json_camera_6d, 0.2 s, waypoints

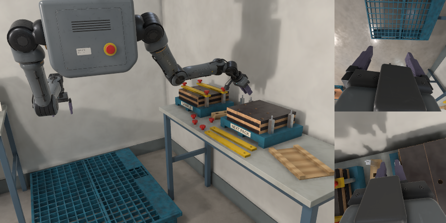R 498 -122 1649, 62 61 50, 42 28 -86, 26. L -636 9 1622, 5 94 34, 95 -14 27, 94. Base. Camera 1501, -5 -94 -34
{"right": {"position": [0.498, -0.122, 1.649], "rotation": [0.664, -0.743, 0.078, 0.419, 0.285, -0.862], "gripper": 0.026}, "left": {"position": [-0.636, 0.009, 1.622], "rotation": [-0.303, -0.307, 0.902, 0.952, -0.145, 0.270], "gripper": 0.094}, "base": [0.000, 0.000, 0.000]}

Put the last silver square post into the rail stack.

{"right": {"position": [0.482, -0.135, 1.692], "rotation": [0.680, -0.733, 0.027, 0.355, 0.296, -0.887], "gripper": 0.026}, "left": {"position": [-0.636, 0.009, 1.622], "rotation": [-0.303, -0.308, 0.902, 0.952, -0.145, 0.270], "gripper": 0.094}, "base": [0.000, 0.000, 0.000]}
